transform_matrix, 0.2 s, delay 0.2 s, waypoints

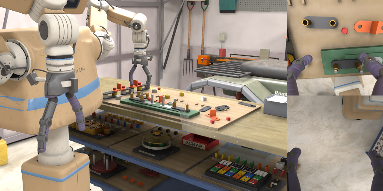R 309 -355 187, 0 0 -100, 0 100 0, 126, tips 0 -74 146, 0 74 147. L 57 608 100, 0 -1 -100, 96 -29 1, 90, tips 0 54 146, 0 -52 147. Base. Camera 787 -984 469, -39 89 -24, 91 41 1
right matrix: -1.000 0.000 -0.001 0.309 0.000 1.000 0.001 -0.355 0.001 0.001 -1.000 0.187; gripper: 0.126; thumb: 0.000 -0.074 0.146; index: 0.000 0.074 0.147
left matrix: 0.295 0.956 0.004 0.057 0.955 -0.295 -0.008 0.608 -0.006 0.006 -1.000 0.100; gripper: 0.090; thumb: 0.000 0.054 0.146; index: 0.000 -0.052 0.147
base: 0.000 0.000 0.000

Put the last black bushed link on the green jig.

right matrix: -1.000 0.000 0.000 0.309 0.000 1.000 0.000 -0.355 0.000 0.000 -1.000 0.188
left matrix: 0.351 0.937 0.004 0.041 0.937 -0.351 0.002 0.676 0.003 0.003 -1.000 0.071
